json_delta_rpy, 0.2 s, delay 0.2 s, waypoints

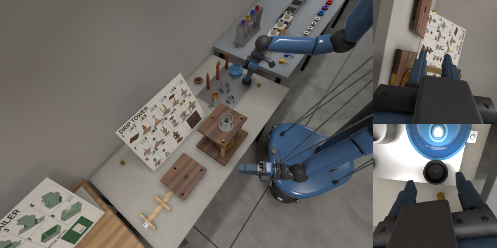R 465 -261 75, 16 -3 -99, -25 -97 -1, 72. L 497 315 101, 99 0 -13, 13 0 99, 30. Base. Camera 587 598 988, 18 -47 -86, -98 -15 -12

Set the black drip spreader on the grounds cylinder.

{"right": {"position": {"x": 3.4, "y": -9.9, "z": -23.5}, "rotation": {"roll": -0.6, "pitch": -0.4, "yaw": -1.0}}, "left": {"position": {"x": 0.4, "y": -0.7, "z": 0.3}, "rotation": {"roll": 0.0, "pitch": 0.1, "yaw": -0.6}}, "base": {"forward": 0.1, "left": -0.4, "turn_left": 0.0}}
